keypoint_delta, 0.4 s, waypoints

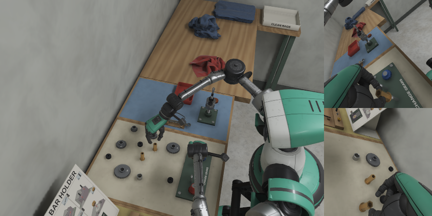R 9 1070 885, 1 100 0, -89 1 -46, 16, tips 15 25 125, 15 68 126, 7 43 74, -10 40 66, -22 39 60. L 200 1024 740, 0 100 0, -25 0 -97, 3, tips 15 -34 124, 16 -59 126, 6 -45 63, -10 -42 56, -22 -42 51. Base. Camera 1142, 3 70 72, 100 -4 0

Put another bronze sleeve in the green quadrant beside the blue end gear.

R502526501496500497504500502t500500500i500500500m500500500r500500500l500500500 L499517499506500511503499502t502485495i502516494m500500500r500500500l500500500 B500500500
